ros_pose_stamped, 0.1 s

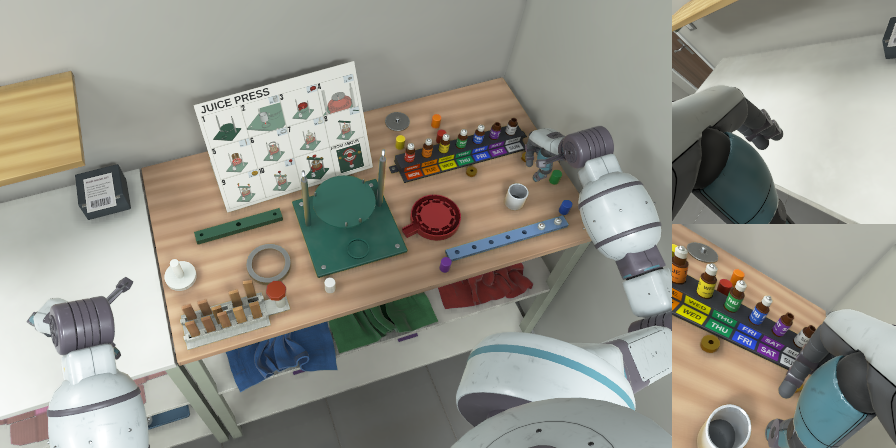R 108 -940 122, 1 0 -100, 57 -82 1, 14, tips 21 34 153, 23 82 155, 8 55 92. L 808 -34 291, 0 0 -100, -100 0 0, 119, tips 21 14 152, 30 -130 154, 6 -130 154. Base. Camera 157 163 1406, 23 -48 -84, -91 -41 -1
right_pose: {position: {x: 0.1077, y: -0.9396, z: 0.1219}, orientation: {x: 0.954, y: 0.300, z: 0.003, w: 0.003}}
right_gripper: {position: 0.0140}
right_thumb: {thumb_x: 0.0210, thumb_y: 0.0339, thumb_z: 0.1530}
right_index: {index_x: 0.0229, index_y: 0.0818, index_z: 0.1548}
right_middle: {middle_x: 0.0084, middle_y: 0.0548, middle_z: 0.0924}
left_pose: {position: {x: 0.8081, y: -0.0337, z: 0.2905}, orientation: {x: 0.707, y: -0.707, z: 0.000, w: 0.001}}
left_gripper: {position: 0.1190}
left_thumb: {thumb_x: 0.0214, thumb_y: 0.0135, thumb_z: 0.1519}
left_index: {index_x: 0.0299, index_y: -0.1297, index_z: 0.1536}
left_middle: {middle_x: 0.0058, middle_y: -0.1302, middle_z: 0.1545}
base: {forward: 0.0000, left: 0.0000, turn_left: 0.000}

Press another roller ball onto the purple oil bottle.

right_pose: {position: {x: 0.0698, y: -0.8952, z: 0.1089}, orientation: {x: 0.944, y: 0.329, z: 0.002, w: -0.002}}
right_gripper: {position: 0.0144}
right_thumb: {thumb_x: 0.0213, thumb_y: 0.0341, thumb_z: 0.1530}
right_index: {index_x: 0.0229, index_y: 0.0816, index_z: 0.1546}
right_middle: {middle_x: 0.0084, middle_y: 0.0551, middle_z: 0.0920}
left_pose: {position: {x: 0.8079, y: -0.0335, z: 0.2906}, orientation: {x: 0.707, y: -0.707, z: 0.000, w: 0.000}}
left_thumb: {thumb_x: 0.0213, thumb_y: 0.0135, thumb_z: 0.1519}
left_index: {index_x: 0.0300, index_y: -0.1295, index_z: 0.1536}
left_middle: {middle_x: 0.0058, middle_y: -0.1301, middle_z: 0.1545}
base: {forward: 0.0000, left: 0.0001, turn_left: 0.000}
